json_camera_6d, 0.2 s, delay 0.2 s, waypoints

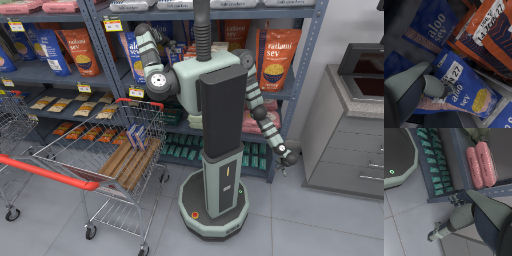R 540 250 1258, 28 79 55, -13 -54 83, 81, tips 13 -10 103, 18 89 104, 3 90 105, -11 90 102. L -117 -525 1440, 18 55 82, -37 81 -46, 6, tips 13 -31 104, 18 -49 105, 3 -50 105, -11 -45 102. Base. Camera 1631, -8 -74 -67
{"right": {"position": [0.540, 0.250, 1.258], "rotation": [-0.952, 0.304, 0.043, -0.134, -0.536, 0.833], "gripper": 0.081, "thumb": [0.013, -0.010, 0.103], "index": [0.018, 0.089, 0.104], "middle": [0.003, 0.090, 0.105], "ring": [-0.011, 0.090, 0.102]}, "left": {"position": [-0.117, -0.525, 1.440], "rotation": [0.911, 0.217, -0.350, -0.369, 0.807, -0.460], "gripper": 0.006, "thumb": [0.013, -0.031, 0.104], "index": [0.018, -0.049, 0.105], "middle": [0.003, -0.050, 0.105], "ring": [-0.011, -0.045, 0.102]}, "base": [0.000, 0.000, 0.000]}

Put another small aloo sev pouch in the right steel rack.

{"right": {"position": [0.539, 0.250, 1.258], "rotation": [-0.952, 0.302, 0.042, -0.135, -0.541, 0.830], "gripper": 0.081, "thumb": [0.013, -0.010, 0.103], "index": [0.018, 0.089, 0.104], "middle": [0.003, 0.090, 0.105], "ring": [-0.011, 0.090, 0.102]}, "left": {"position": [-0.115, -0.526, 1.442], "rotation": [0.915, 0.211, -0.344, -0.360, 0.811, -0.461], "gripper": 0.002, "thumb": [0.013, -0.033, 0.104], "index": [0.018, -0.047, 0.105], "middle": [0.003, -0.050, 0.105], "ring": [-0.011, -0.044, 0.102]}, "base": [0.000, 0.000, 0.000]}
